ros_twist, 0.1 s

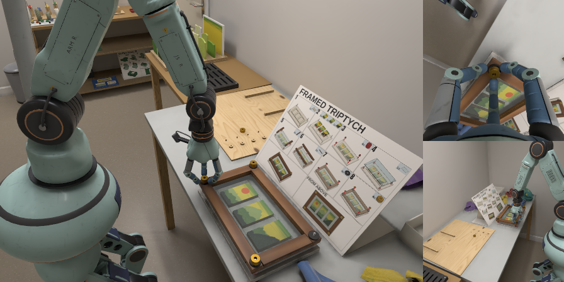R 310 -118 875, 0 0 -100, 100 9 0, 28, tips 0 -22 146, 19 11 147, -19 11 147. Base. Camera 63 -712 1478, 34 73 -59, 91 -42 -1

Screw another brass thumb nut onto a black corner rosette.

twist: {linear: {x: 0.011, y: 0.001, z: 0.004}, angular: {x: 0.00, y: 0.00, z: 2.12}}
gripper: {position: 0.028}
thumb: {thumb_x: 0.000, thumb_y: 0.000, thumb_z: 0.000}
index: {index_x: 0.000, index_y: 0.000, index_z: 0.000}
middle: {middle_x: 0.000, middle_y: 0.000, middle_z: 0.000}
cmd_vel: {linear: {x: 0.000, y: 0.000}, angular: {z: 0.00}}
